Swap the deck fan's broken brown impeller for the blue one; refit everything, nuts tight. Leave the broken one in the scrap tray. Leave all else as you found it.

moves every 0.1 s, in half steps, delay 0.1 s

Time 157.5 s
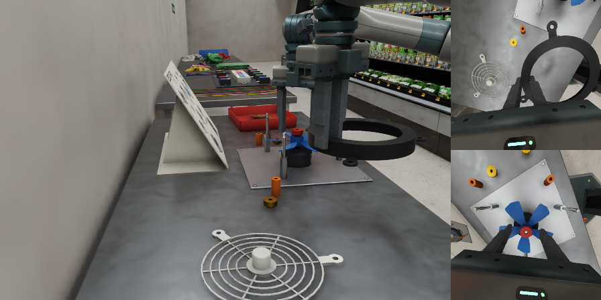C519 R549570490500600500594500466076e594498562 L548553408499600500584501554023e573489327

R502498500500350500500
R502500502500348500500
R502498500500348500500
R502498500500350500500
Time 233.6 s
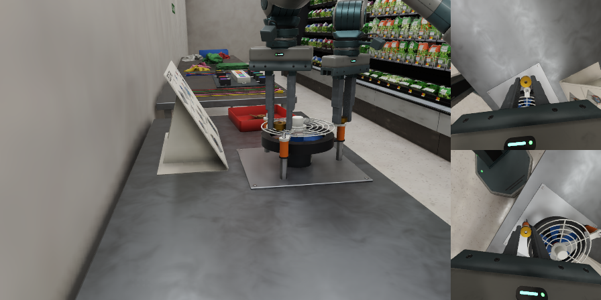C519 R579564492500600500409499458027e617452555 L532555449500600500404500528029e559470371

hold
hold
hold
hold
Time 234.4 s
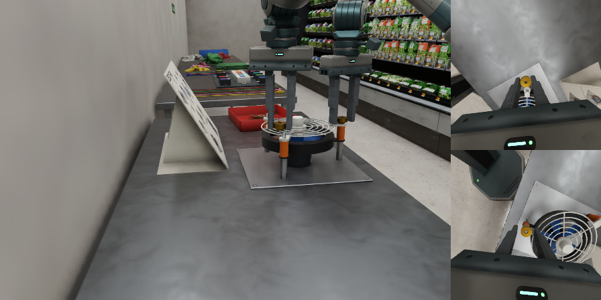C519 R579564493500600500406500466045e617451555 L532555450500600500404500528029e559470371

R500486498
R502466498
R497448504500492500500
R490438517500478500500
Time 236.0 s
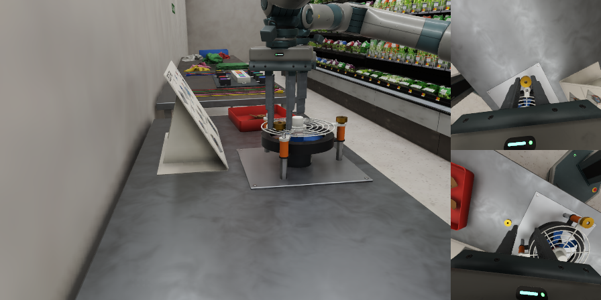C519 R551565527500600500554500416045e612500585 L532555450500600500404500528029e559470371

R446592571500390500500
R456594557500412500500
R469582538502440502500
R483562518502466502500
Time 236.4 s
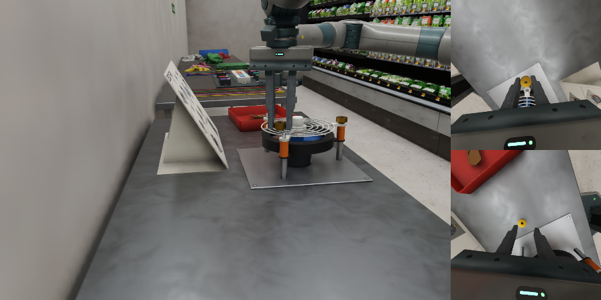C519 R542580537501600500589499455045e612512587 L532555450500600500404500528029e559470371

R495538507
R500520500
hold
hold
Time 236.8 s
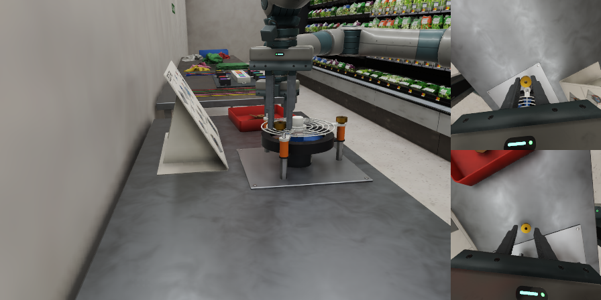C519 R541585538500600500592500461045e611515587 L532555450500600500404500528029e559470371

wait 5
R502496498
hold
hold
hold
R502510500 L508492517500496500500
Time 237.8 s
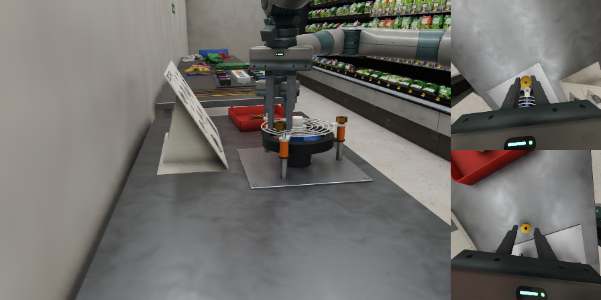C519 R541585538500600500592500461045e611515587 L532555450500600500404500528029e559470371

R502522500 L515486536500494500500
R502530500 L524484560500490500500
R502530500 L529490568500488500500
R502522500 L525506558502490500500
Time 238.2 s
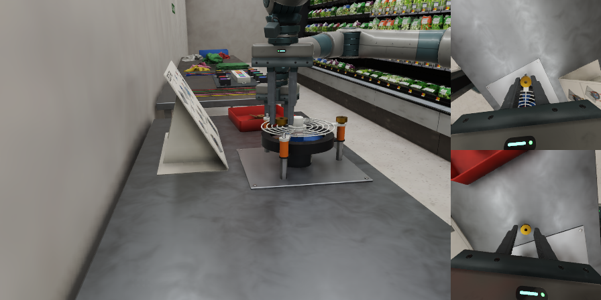C519 R541590538500600500592500461045e611517587 L534553457500600499403500523029e559468378

R502514498 L516522534
R502508498 L508526513502496500500
R502502498500500500460 L504522503
R502500498500500500460
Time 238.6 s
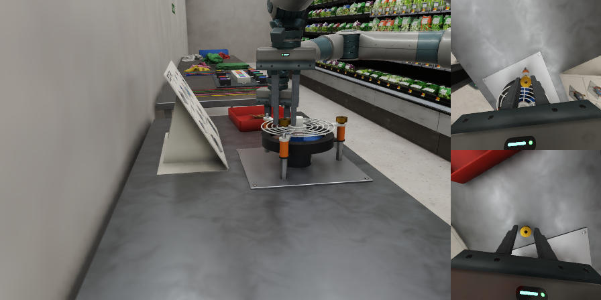C519 R542592538500600500592500461034e611518587 L536557462500600500402500520029e558469382

R502498500500500500466
hold
R502494498
R502480498
R501458496500496500500
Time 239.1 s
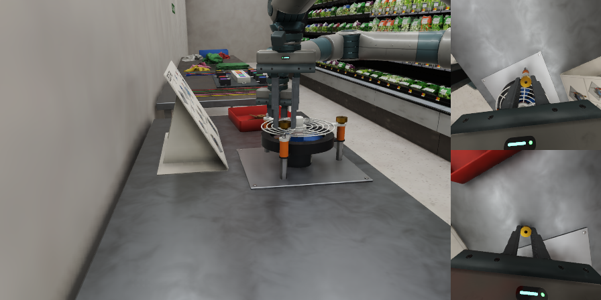C519 R542592538500600500592500461027e611518587 L536558462500600500402500520029e557469382

R497428490500474502500
R492404481500444500500
R488394468500408500500e477448473
R483394459500382500500e472448466
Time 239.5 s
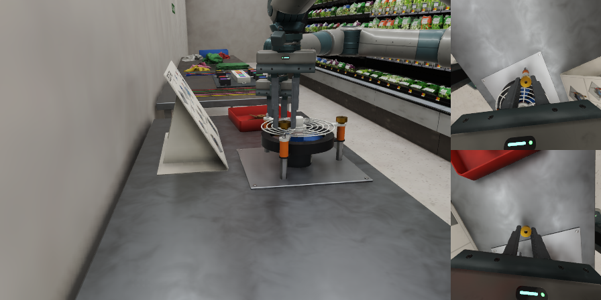C519 R541580536500600500598500479027e610511585 L536558462500600500402500520029e557469382

R482400455500368500500e467452459
R482404453500360500500
R482416453500358500500
R482426453500358500500
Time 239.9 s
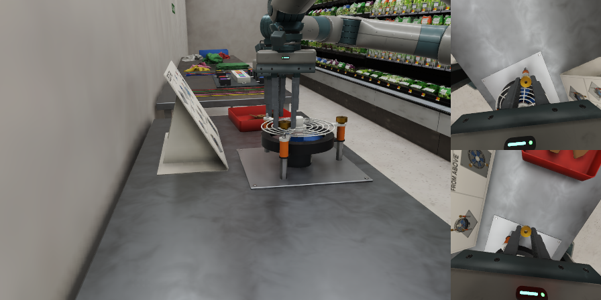C519 R538564529500600500586500551027e605504579 L536558462500600500402500520029e557469382

R482442453502358500500
R482454453502358500500
R480464453500358500500
R482474455500362500500
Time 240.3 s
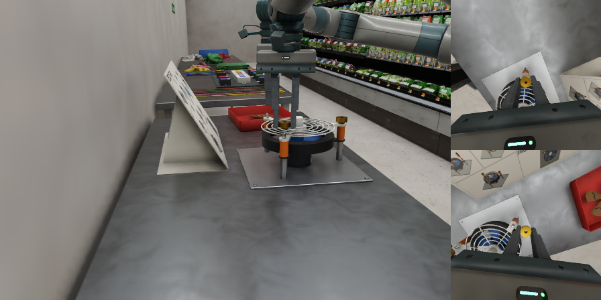C519 R534555522500600500523500597027e600501572 L536558462500600500402500520029e557469382

R483488459500378500500e473500462
R488502466500400502500 L502498500
R493516479500434502500
R498526488500462502500
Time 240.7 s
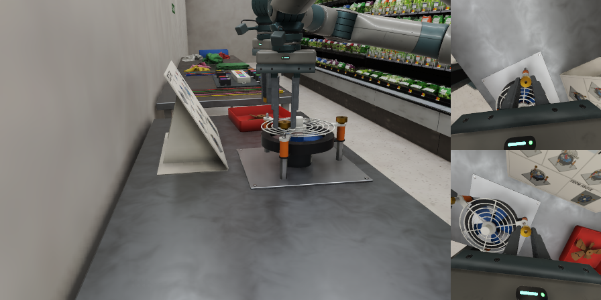C519 R532553515500600500458500591027e597502567 L536558462500600500402500520029e557469382

R501526496
R502520498
R502510500500498500500
hold
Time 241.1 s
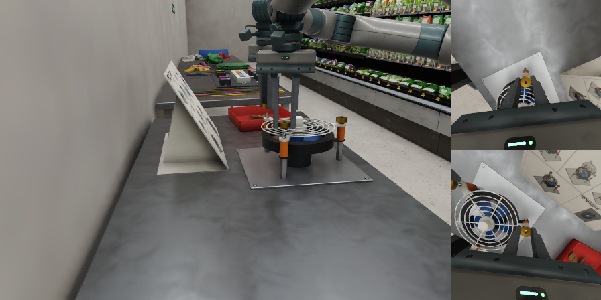C519 R531558514500600500448500586027e596504567 L536558462500600500402500520029e557469382

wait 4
L502498498
hold
hold
R502502498 L502502498
R504506501 L502508498
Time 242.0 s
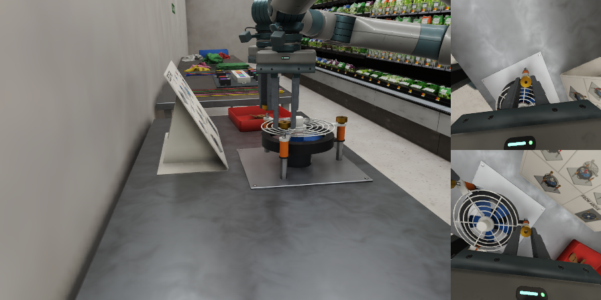C519 R531558514500600500448500585027e596504567 L536558462500600500402500520029e557469382

R504512501 L502512498
R502516500 L502516498
R502514500 L502514500
R502512498 L502512500
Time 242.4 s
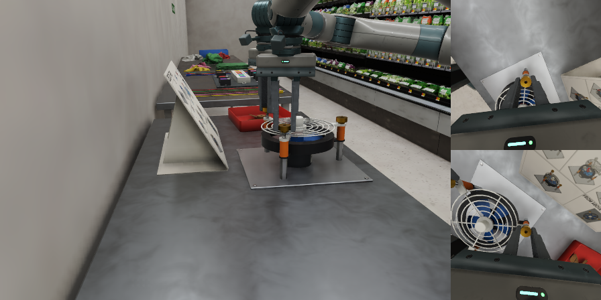C519 R531561514500600500448500585027e596506568 L536561462500600500402500520029e557470382

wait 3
L502498498
hold
hold
R502502500 L502502498
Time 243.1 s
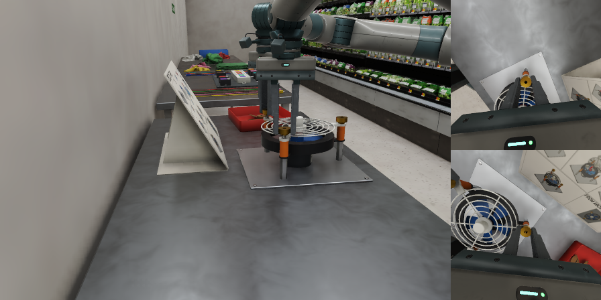C519 R531562514500600500448500585027e596506568 L536562462500600500402500520029e556471382

R502506500 L502506498
R502508500 L502508498
R502508498500508500500e497498496 L502508500500508500500
R502504498500546500500e504476499 L502504500498548500500
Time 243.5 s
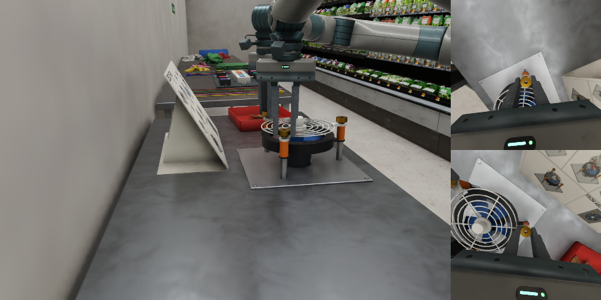C519 R531563514500600500449500586027e597507568 L536563462499600500402499521029e556471382

R502502498500592500500 L504504499498594500500
R502502498500628500500 L504504499498628500500
R502502498500644500500e501484496 L504502499500644500500e483542492
R502502498500648500500 L504502499500648498500
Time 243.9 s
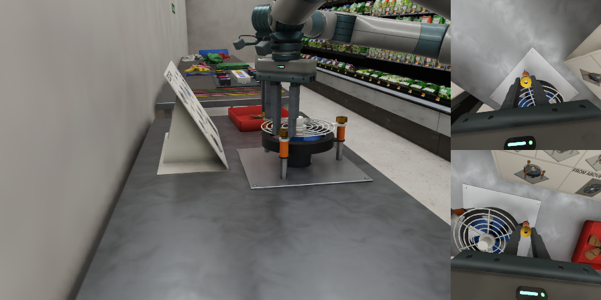C519 R531563514500600500506500600027e597502568 L536563462499600500431500572029e554476380

R502502498500650500500 L504502499500650498500
R502502498500650500500 L504502499498650500500
R502502498500650500500 L504502499498652500500e484538496
R502502498500650500500 L504502499498652500500
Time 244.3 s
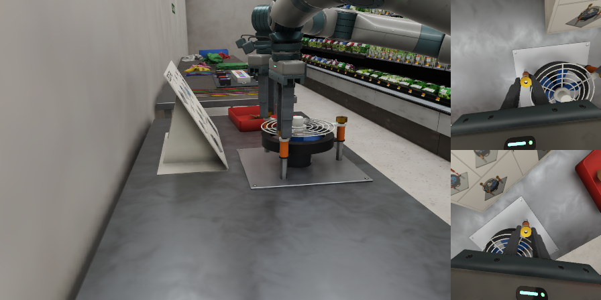C519 R531563514500600500578500562027e598500568 L536563462499600500508500600029e552482379

R502502498500652500500 L504502497498652500500
R502502498500652500500e501484494 L504502497498650500500
R502502498500652500500 L503502496498650500500e490532499
R502502498500650500500 L503502496498650500500
